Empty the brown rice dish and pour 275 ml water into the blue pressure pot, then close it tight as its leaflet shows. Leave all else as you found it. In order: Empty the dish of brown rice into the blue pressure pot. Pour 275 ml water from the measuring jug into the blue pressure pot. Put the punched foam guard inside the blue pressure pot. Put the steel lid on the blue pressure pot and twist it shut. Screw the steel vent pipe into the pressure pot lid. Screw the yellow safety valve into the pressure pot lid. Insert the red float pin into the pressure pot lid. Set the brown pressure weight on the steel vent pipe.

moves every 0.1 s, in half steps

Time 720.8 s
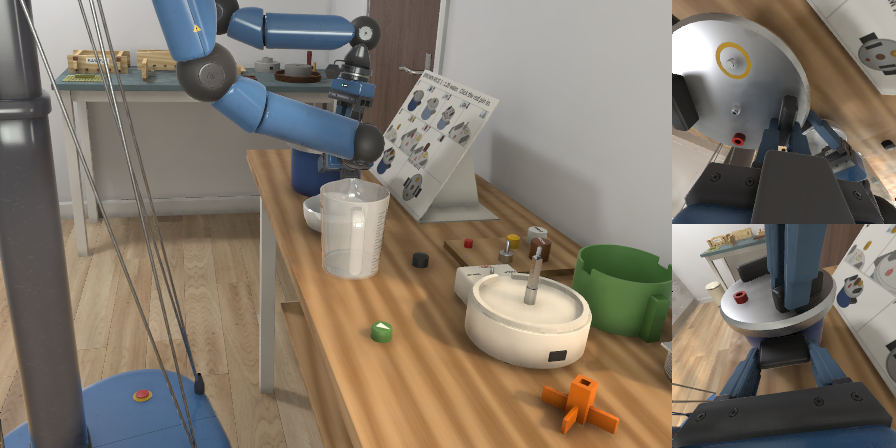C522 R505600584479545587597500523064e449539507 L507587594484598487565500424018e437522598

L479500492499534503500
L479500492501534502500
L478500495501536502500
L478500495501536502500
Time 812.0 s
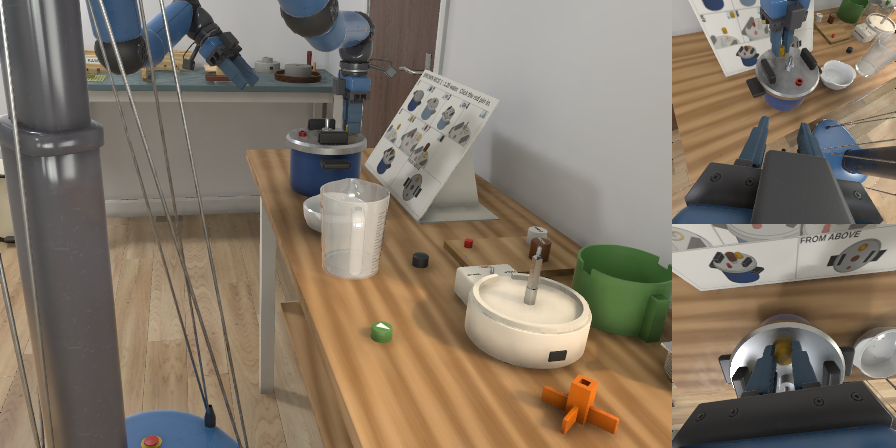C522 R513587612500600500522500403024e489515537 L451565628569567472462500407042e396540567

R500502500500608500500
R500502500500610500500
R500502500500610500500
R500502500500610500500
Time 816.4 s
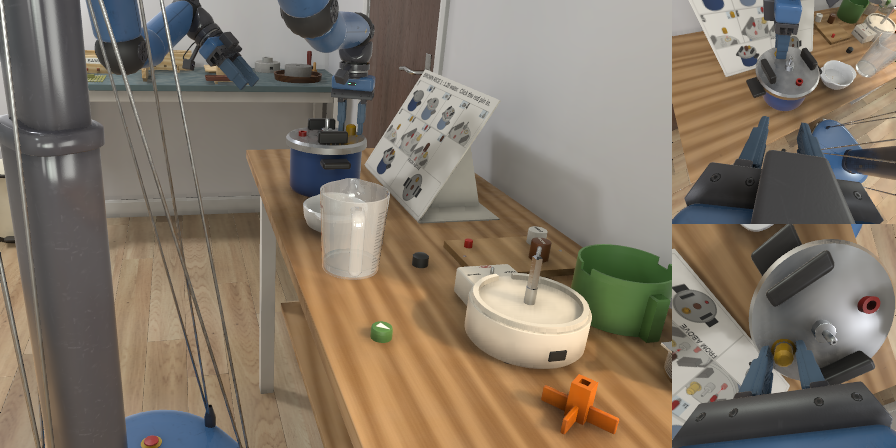C522 R513587612500600500400500506034e489515537 L451565628569567472462500407042e396540567

R500500500499394498500
R500500500500394500500
R500498500500394500500
R499500498500394500500
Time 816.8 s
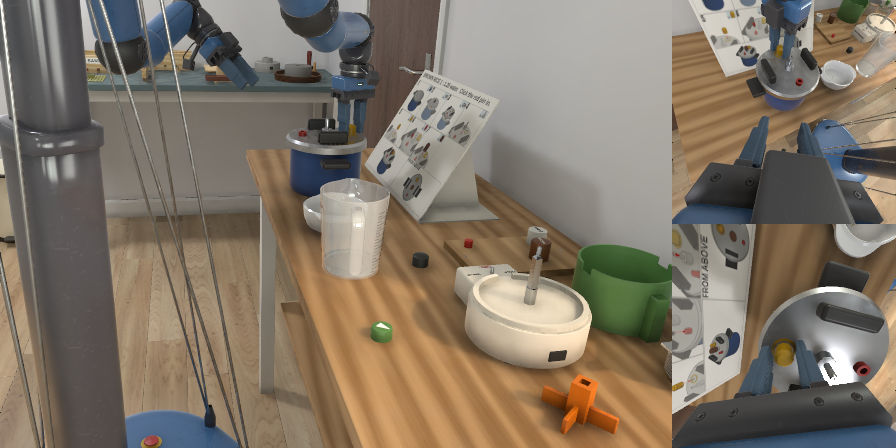C522 R513587612500600500427500431034e489515537 L451565628569567472462500407042e396540567

R499500498500394500500
R500500500500394500500
R500498500499396498500
R500498500499396498500
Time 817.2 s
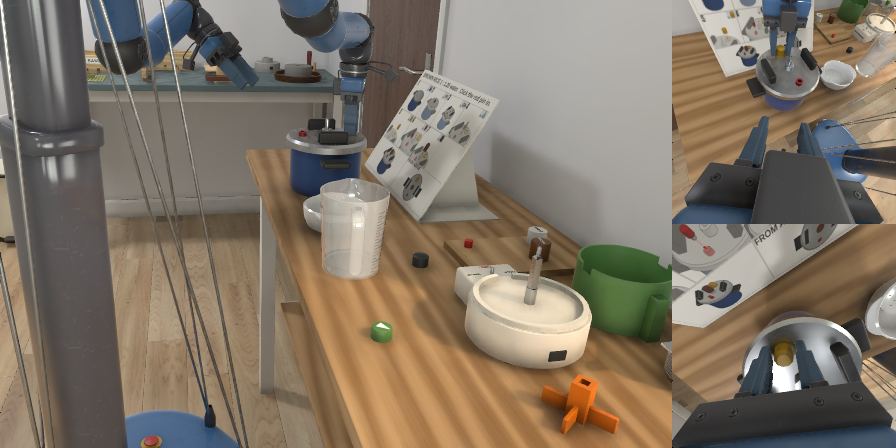C522 R513587612500600500499500400034e489515537 L451565628569567472462500407042e396540567

R500500500500394500500
R500500500500394500500
R500500500500402500500
R500500500500438500500
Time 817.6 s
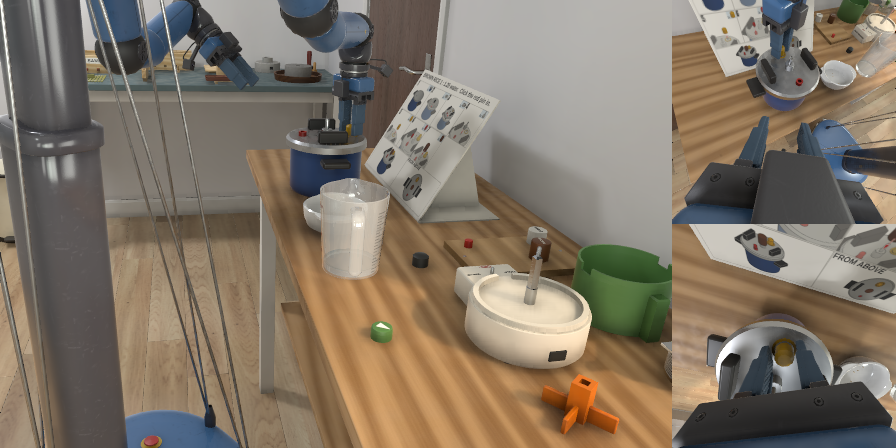C522 R513588612500600500570500428034e489515537 L451565628569567472462500407042e396540567

R500498500500478500500
hold
R499500498500500500466
hold
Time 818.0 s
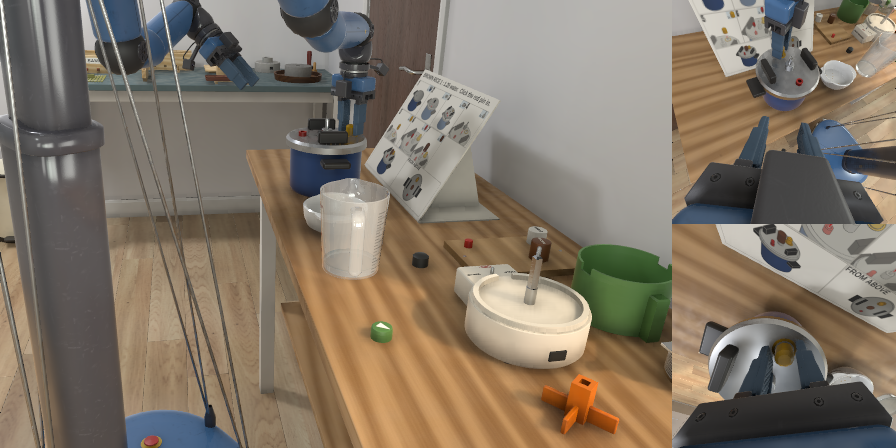C522 R513587612500600500577500436034e489515537 L451565628569567472462500407042e396540567

hold
R500498500
hold
hold
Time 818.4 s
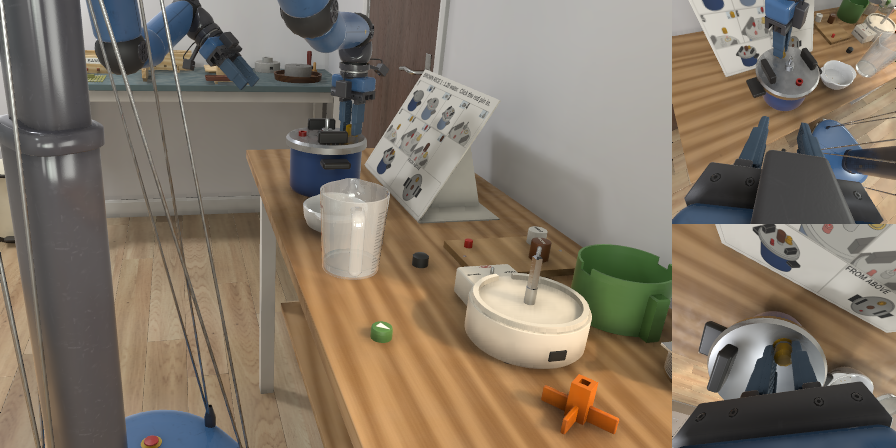C522 R513587612500600500577500436024e489515537 L451565628569567472462500407042e396540567

R500498500500508500500
R500498500500546500500
R500498500500586500500
R500498500500602500500
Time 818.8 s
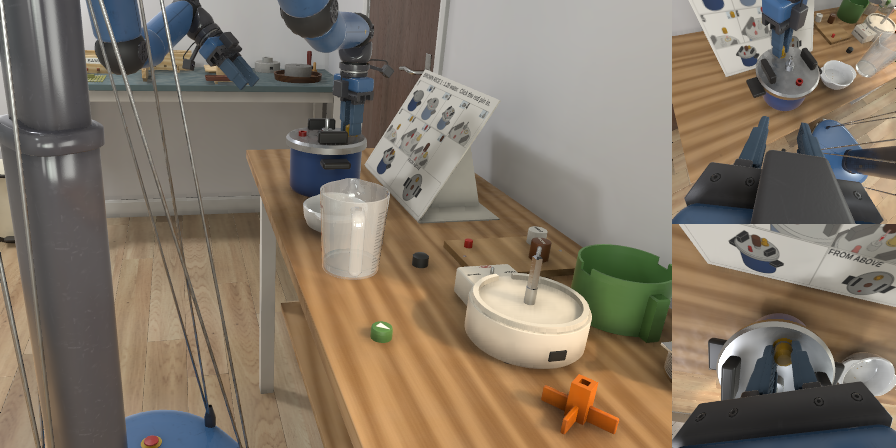C522 R513588612500600500551500414023e489515537 L451565628569567472462500407042e396540567

R500498500500604500500
R500500500500606500500
R500500500500606500500
R500498500500606500500
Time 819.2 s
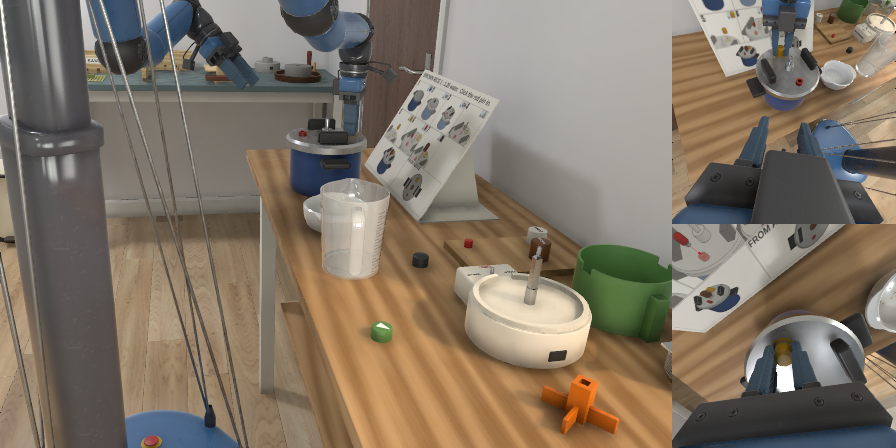C522 R513588612500600500473500404023e489514537 L451565628569567472462500407042e396540567

R502498499500606500500
R502498499502606499500
R501498497502606499500
R499498498502606499500
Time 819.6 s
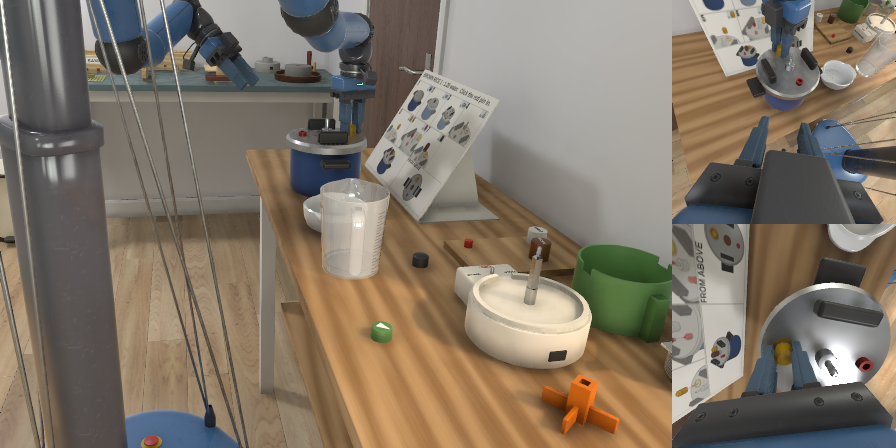C522 R513588612500600500412500453023e489515537 L451565628569567472462500407042e396540567

R499498498502598499500
R499498498502560499500
R499498498500522500500
hold
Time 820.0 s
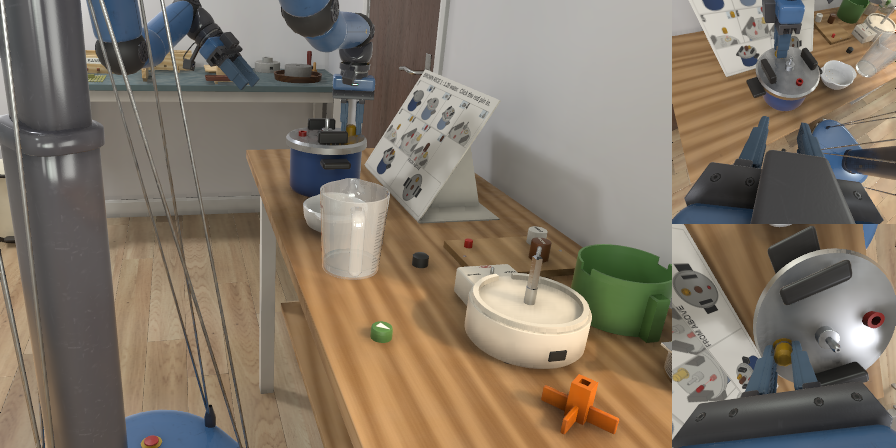C522 R513588612500600500400500499023e490514537 L452565628569567472462500407042e396540567

hold
hold
R499498498500544500500
R499498498500588500500
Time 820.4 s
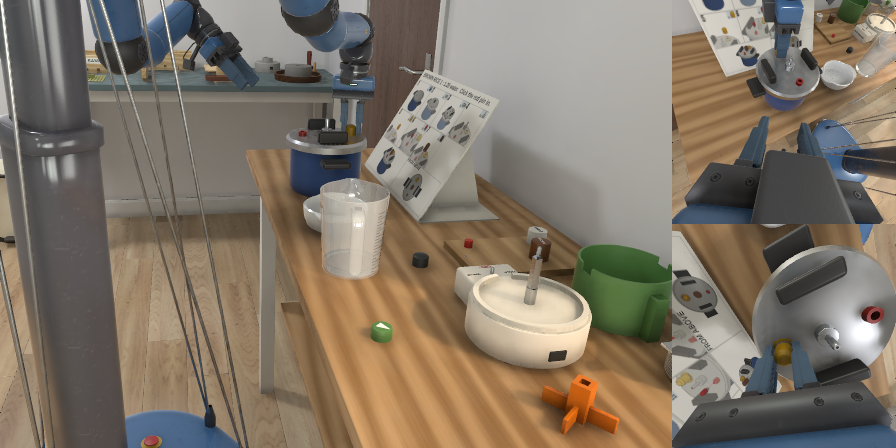C522 R513588612500600500401500512023e490514537 L452565628569567472462500407042e396540567

R499500498500604500500
R499500498500604500500
R499498498500606500500
R499498498500606500500
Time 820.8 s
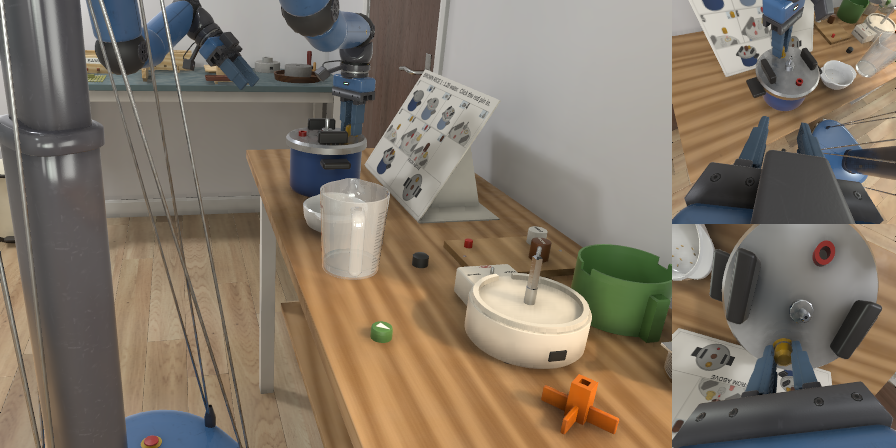C522 R513588612500600500440500580023e490514537 L452565628569567472462500407042e396540567

R499498498500606500500
R499498498500606500500
R499498498500606500500
R497498499500606500500
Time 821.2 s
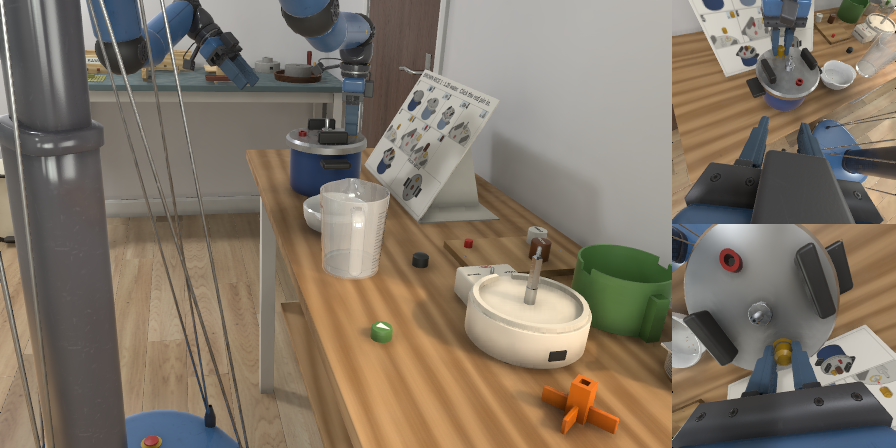C522 R513588612500600500516500599023e490515537 L452565628569567472462500407042e396540567

R497498499500606500500
R497500499500606500500
R497500499500606500500
R498500501500606500500
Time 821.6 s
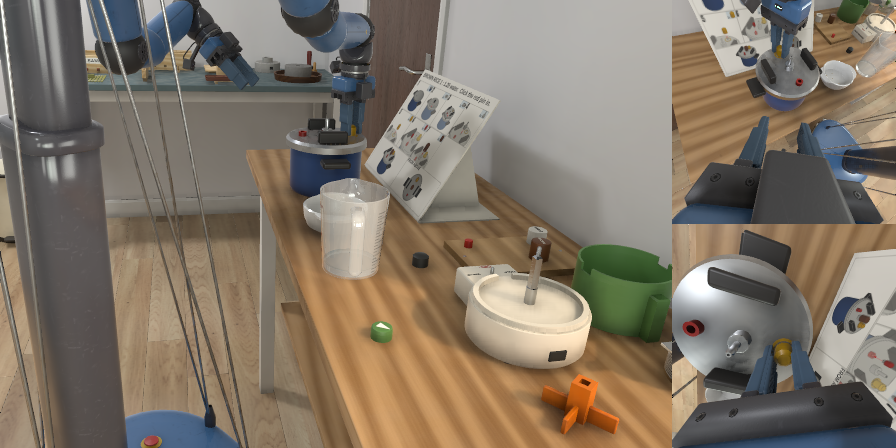C522 R513588612500600500582500557023e490515537 L452565628569567472462500407042e396540567

R498498501500606500500
R498498501500598500510
R498498501500560500500
R500498500500522500500
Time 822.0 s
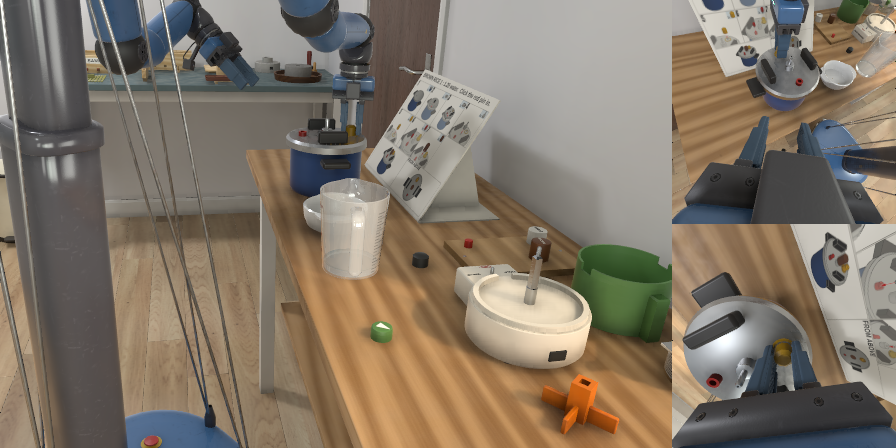C522 R513588612500600500600500494023e489515537 L452565628569567472462500407042e396540567

hold
hold
hold
R500500500500492500500
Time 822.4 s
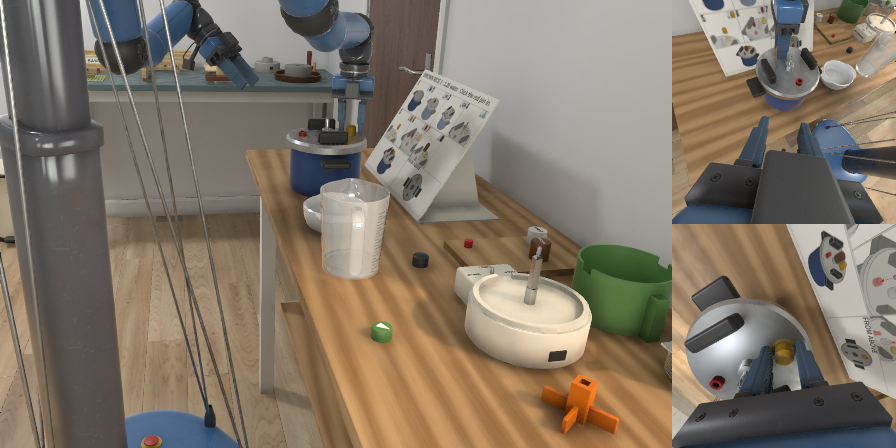C522 R513588612500600500600500492033e489515537 L451565628569567472463500407042e396540567

R500500500500454500500
R500500500500414500500
R500500500500398500500
R499500498500396500500
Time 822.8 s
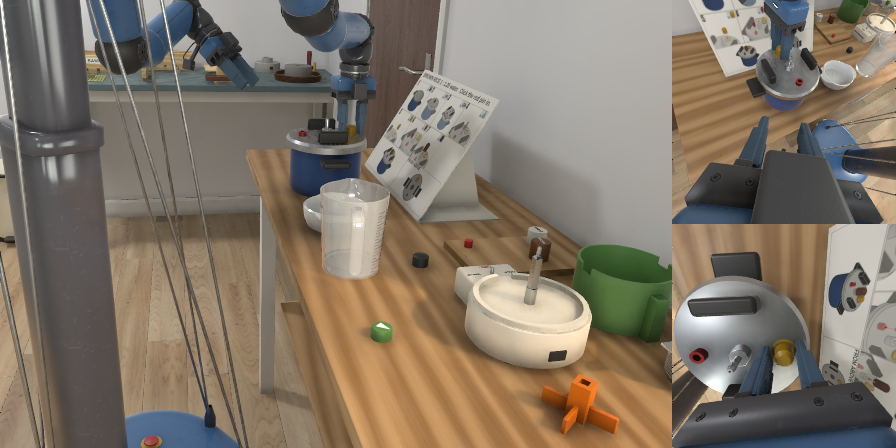C522 R513588612500600500590500544033e490514537 L451565628569567472462500407042e396540567

R499498498500394500500
R500498500500394500500
R500500500500394500500
R500500500500394500500
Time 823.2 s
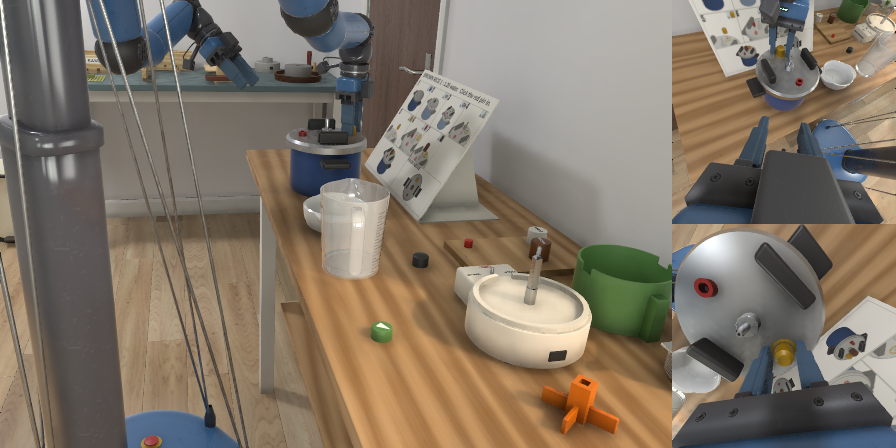C522 R513588612500600500529500596033e489515537 L451565628569567472462500407042e396540567

R500500500500394500500
R500500500500394500500
R499498498500396500500
R499498498500396500500
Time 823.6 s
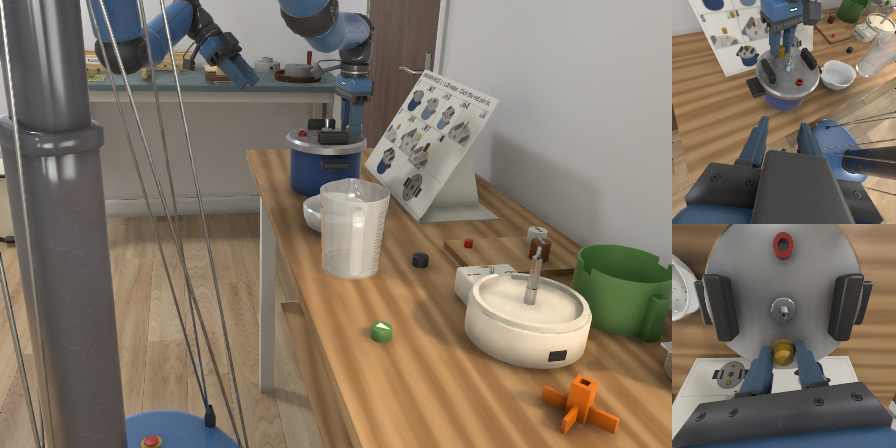C522 R513588612500600500452500588033e489515537 L451565628569567472462500407042e396540567

R500500500499394498500
R500500500499394498500
R500500500500394500500
R500500500500394500500
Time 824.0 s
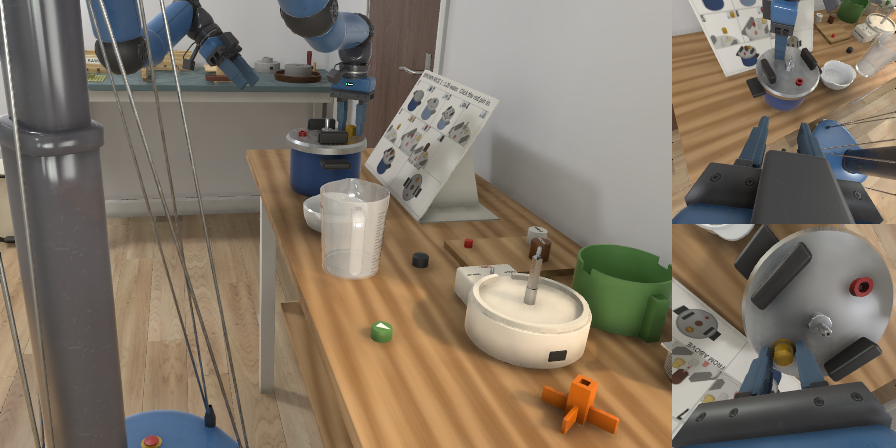C522 R513588612500600500403500526033e489515537 L451565628569567472462500407042e396540567

R500498500500394500500
R499498498499394498500
R501500497499394498500
R500500500498394501500
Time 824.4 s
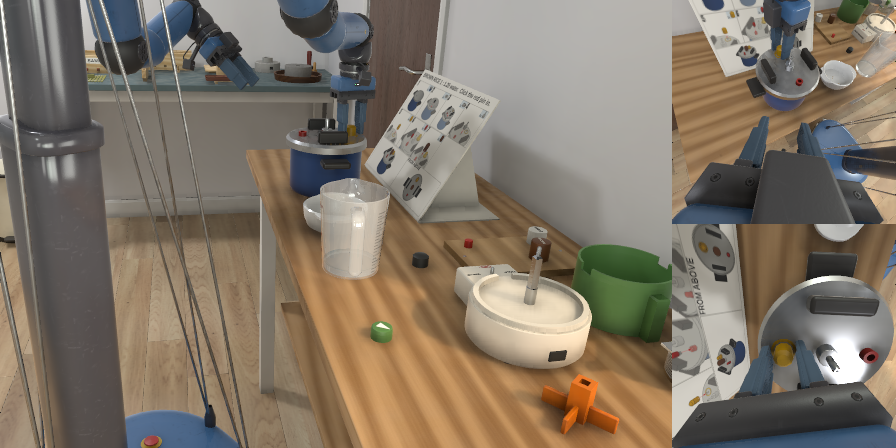C522 R513588612501600500415500447033e489515537 L451565628569567472462500407042e396540567

R500500500498394501500
R500498500500394500500
R500500500500396500500
R500500500500396500500
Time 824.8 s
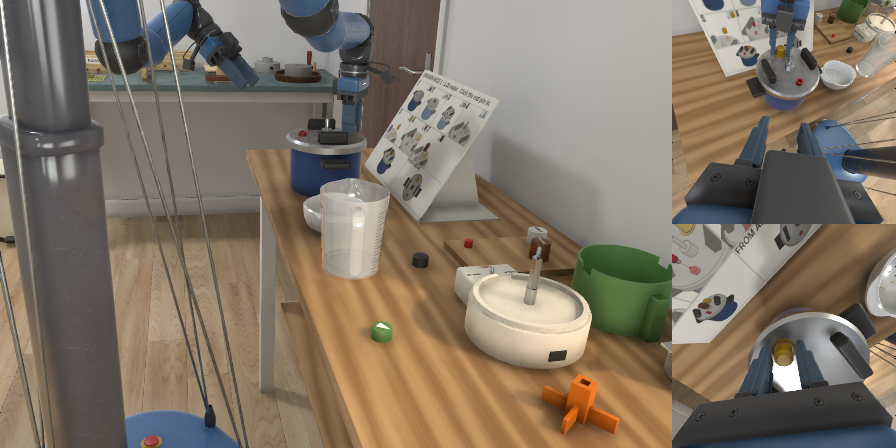C522 R513588612500600500479500402033e490514537 L451565628569567472462500407042e396540567

R500498500500394500500
R500498500500394500500
R500500500500394500500
R499500498500402500500
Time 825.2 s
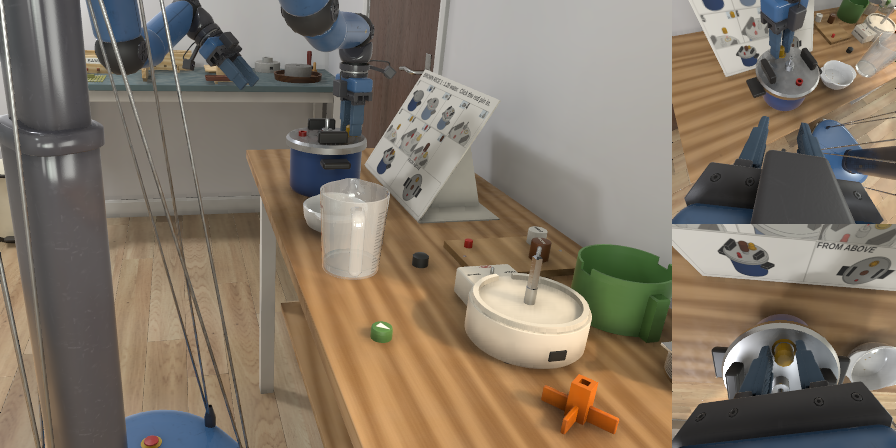C522 R513588612500600500556500417033e490514537 L451565628569567472462500407042e396540567

R500498500500440500500
R500500500500478500500
hold
R499500498500500500466
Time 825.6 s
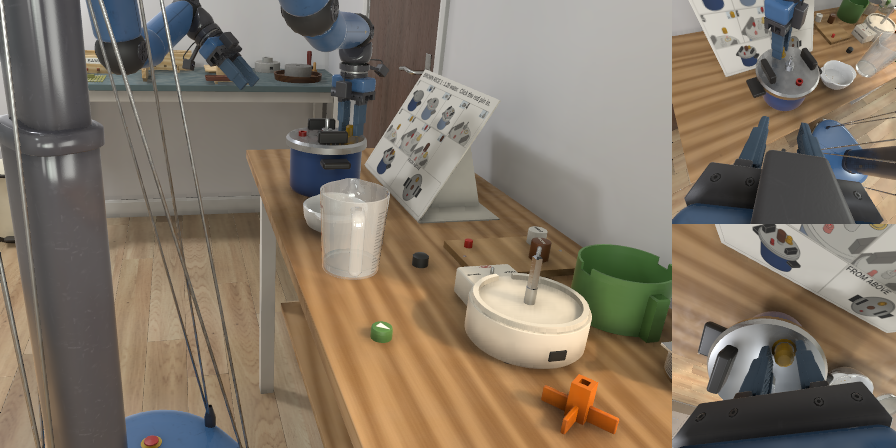C522 R513588612500600500577500436033e490514537 L451565628569567472462500407042e396540567

hold
R500498500
hold
hold
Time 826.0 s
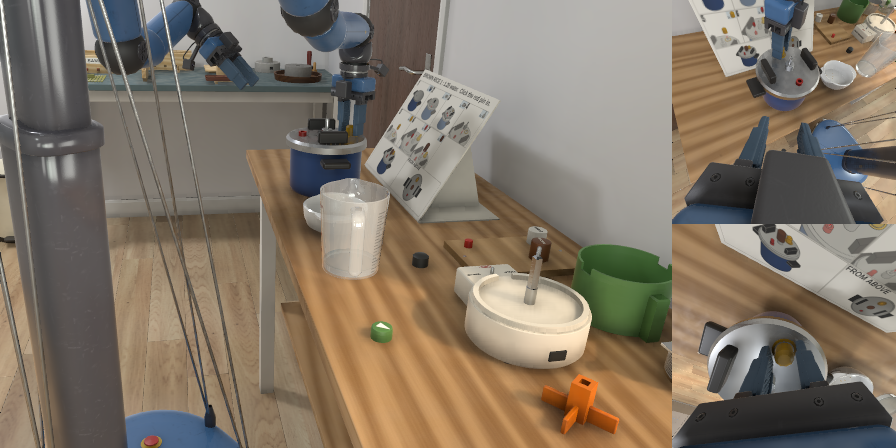C522 R513588612500600500577500436033e489514537 L451565628569567472462500407042e396540567

hold
hold
hold
R500500500502508499500
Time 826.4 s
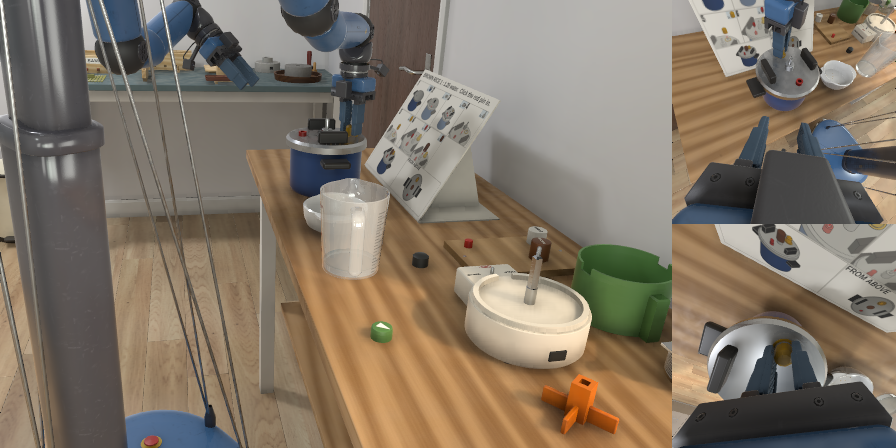C522 R513588612500600500577500436023e490514537 L451565628569567472462500407042e396540567

R500500500502546499500
R500500500500584500500
R500500500500602500500
R500500500500606500500
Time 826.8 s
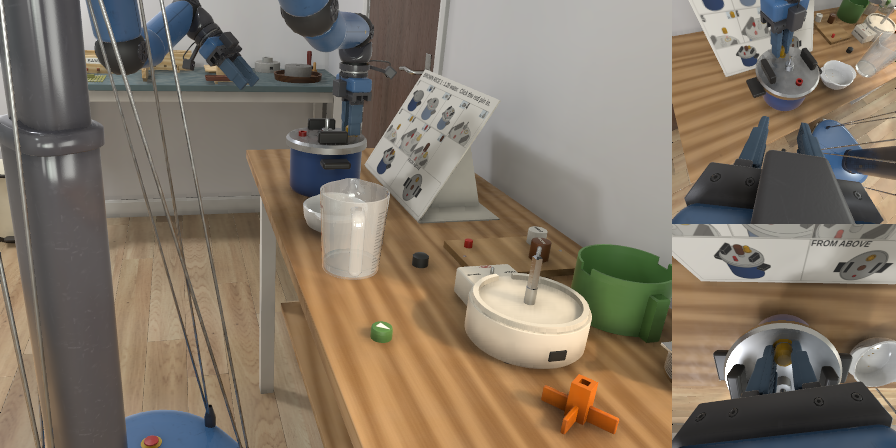C522 R513588612500600500533500406023e489515537 L451565628569567472462500407042e396540567

R500500500500606500500
R500500500500606500500
R500500500502606499500
R500500500502606499500
